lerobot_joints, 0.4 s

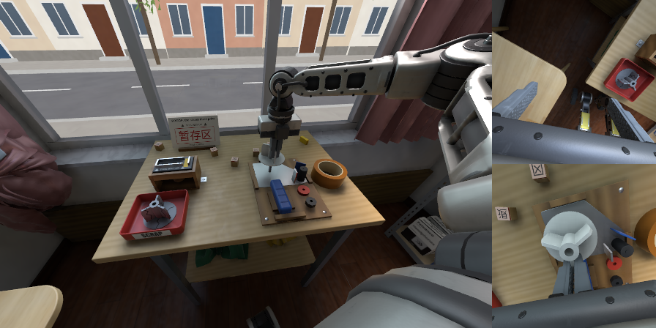R joints 116 54 -120 96 -76 80 55, 464 -298 115, 0 0 -100, -30 -95 0, 4. L joints 131 46 -119 80 117 -97 29, 480 302 272, 0 0 -100, 0 -100 0, 110. Torso joints 343. Base. Head -25 40. Camera 117 -36 426, 70 -32 -64, -42 -91 0
{"right_j1.pos": 115.7, "right_j2.pos": 54.2, "right_j3.pos": -120.1, "right_j4.pos": 96.4, "right_j5.pos": -76.4, "right_j6.pos": 79.8, "right_j7.pos": 54.7, "right_grip.pos": 4, "left_j1.pos": 131.1, "left_j2.pos": 45.7, "left_j3.pos": -118.8, "left_j4.pos": 79.9, "left_j5.pos": 116.5, "left_j6.pos": -97.4, "left_j7.pos": 28.7, "left_grip.pos": 100, "t1.pos": 343.2, "forward.pos": 0.0, "left.pos": 0.0, "turn_left.pos": 0.0, "pan.pos": -25.0, "tilt.pos": 39.9}

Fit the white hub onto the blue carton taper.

{"right_j1.pos": 112.2, "right_j2.pos": 54.2, "right_j3.pos": -120.9, "right_j4.pos": 96.7, "right_j5.pos": -78.7, "right_j6.pos": 76.1, "right_j7.pos": 55.4, "right_grip.pos": 0, "left_j1.pos": 131.1, "left_j2.pos": 45.8, "left_j3.pos": -118.8, "left_j4.pos": 80.0, "left_j5.pos": 116.5, "left_j6.pos": -97.4, "left_j7.pos": 28.7, "left_grip.pos": 100, "t1.pos": 343.3, "forward.pos": 0.0, "left.pos": 0.0, "turn_left.pos": 0.0, "pan.pos": -24.9, "tilt.pos": 39.9}
